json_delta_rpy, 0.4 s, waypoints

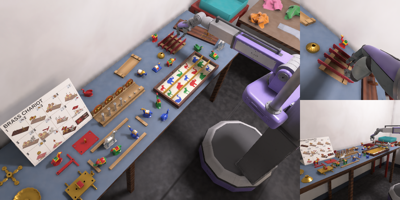R 784 165 132, 0 0 -100, 96 29 0, 17, tips 15 31 122, 24 63 123, 6 63 123, -9 31 78, -18 32 70. Base. Camera -293 1215 1405, 46 -35 -82, -55 -84 5

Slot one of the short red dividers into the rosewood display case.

{"arm": {"position": {"x": 0.1, "y": 0.2, "z": -90.1}, "rotation": {"roll": 0.0, "pitch": -0.1, "yaw": 0.0}, "thumb": {"thumb_x": -0.2, "thumb_y": -0.2, "thumb_z": 0.0}, "index": {"index_x": 0.5, "index_y": 0.2, "index_z": 0.0}, "middle": {"middle_x": -0.6, "middle_y": 0.9, "middle_z": 0.8}, "ring": {"ring_x": 0.1, "ring_y": -0.4, "ring_z": -0.9}, "little": {"little_x": 0.4, "little_y": -0.4, "little_z": 0.0}}}
